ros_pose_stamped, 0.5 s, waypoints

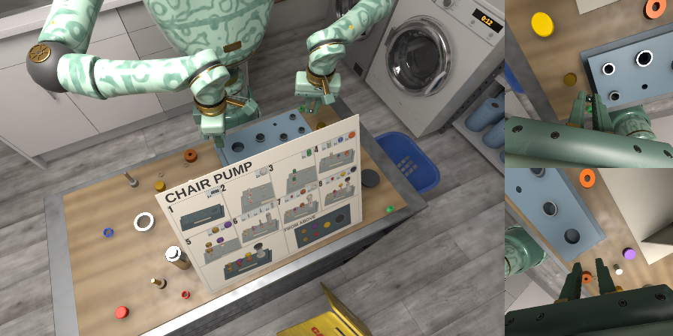R 438 -163 150, 0 0 -100, 92 -40 0, 23. L 428 121 99, 0 0 -100, -52 -85 0, 12. Base. Camera 850 -250 729, -45 19 -87, 43 90 -3
right_pose: {position: {x: 0.4377, y: -0.1633, z: 0.1504}, orientation: {x: 0.835, y: 0.550, z: 0.000, w: 0.001}}
right_gripper: {position: 0.0234}
left_pose: {position: {x: 0.4278, y: 0.1214, z: 0.0994}, orientation: {x: 0.963, y: -0.271, z: -0.002, w: 0.000}}
left_gripper: {position: 0.0124}
base: {forward: 0.0000, left: 0.0000, turn_left: 0.000}

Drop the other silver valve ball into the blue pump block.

right_pose: {position: {x: 0.4376, y: -0.1633, z: 0.1502}, orientation: {x: 0.835, y: 0.550, z: 0.000, w: 0.001}}
left_pose: {position: {x: 0.4568, y: 0.0763, z: 0.0925}, orientation: {x: 0.963, y: -0.271, z: -0.001, w: 0.001}}
left_gripper: {position: 0.0105}
